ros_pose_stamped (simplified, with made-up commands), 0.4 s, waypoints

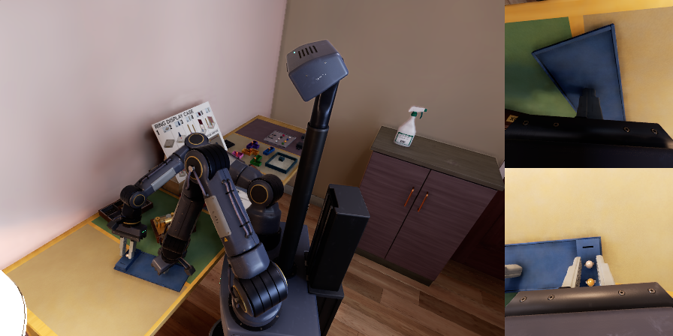R 538 -38 895, 8 34 -94, 98 -22 0, 25. L 389 -10 868, 28 -20 -94, 58 82 0, 0. Base. Camera 112 656 1779, 1 -84 -54, -99 -7 10
right_pose: {position: {x: 0.5380, y: -0.0378, z: 0.8951}, orientation: {x: -0.768, y: -0.616, z: -0.139, w: 0.111}}
right_gripper: {position: 0.0249}
left_pose: {position: {x: 0.3891, y: -0.0099, z: 0.8679}, orientation: {x: 0.298, y: 0.938, z: -0.053, w: 0.167}}
left_gripper: {position: 0.0000}
base: {forward: 0.0000, left: 0.0000, turn_left: 0.000}

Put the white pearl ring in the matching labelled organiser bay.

right_pose: {position: {x: 0.5384, y: -0.0375, z: 0.8917}, orientation: {x: -0.768, y: -0.615, z: -0.140, w: 0.112}}
right_gripper: {position: 0.0189}
left_pose: {position: {x: 0.3893, y: -0.0101, z: 0.8630}, orientation: {x: 0.298, y: 0.939, z: -0.052, w: 0.166}}
base: {forward: 0.0000, left: -0.0001, turn_left: 0.000}
